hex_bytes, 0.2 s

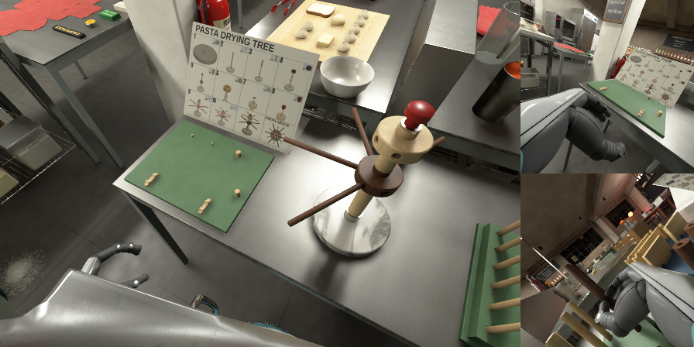R 609 514 181, -18 0 98, 98 -1 18, 2, tips 17 34 107, 18 57 109, 6 44 74. L -270 573 167, 76 50 42, 49 -1 -87, 54, tips 15 -12 124, 21 -81 125, 4 -81 125. Base. Camera 634, 0 81 59, 100 0 0

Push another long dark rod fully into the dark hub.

800800800800800800FFF80B8287DA80F7E37D98018027E4800800800800800800701800800800800800800800800800800800800
